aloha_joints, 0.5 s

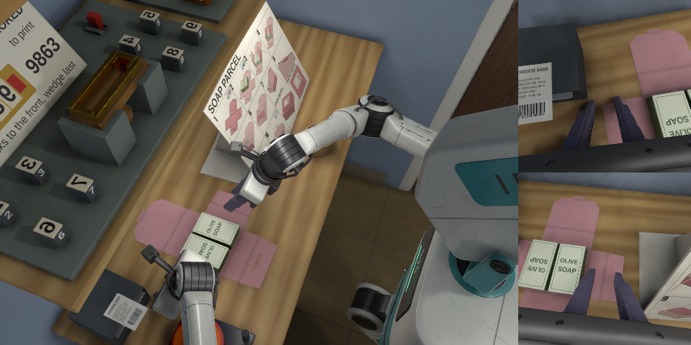R joints 79 21 -66 97 -122 95 61, 563 -47 56, 45 12 -88, 11 -99 -7, 36. L joints 105 42 -107 97 -102 64 62, 602 203 18, 46 -4 -89, 4 -100 7, 36. Torso joints 202. Base. Camera 262 387 980, 26 -48 -84, -89 -46 -1
[1.838, 0.739, -1.873, 1.689, -1.773, 1.120, 1.082, 0.28, 1.378, 0.374, -1.143, 1.694, -2.121, 1.659, 1.068, 0.28, 0.202, 0.000, 0.000, 0.000]

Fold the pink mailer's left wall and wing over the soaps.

[1.834, 0.738, -1.875, 1.686, -1.772, 1.117, 1.082, 0.28, 1.300, 0.444, -1.172, 1.734, -2.168, 1.595, 1.063, 0.28, 0.202, 0.000, 0.000, 0.000]
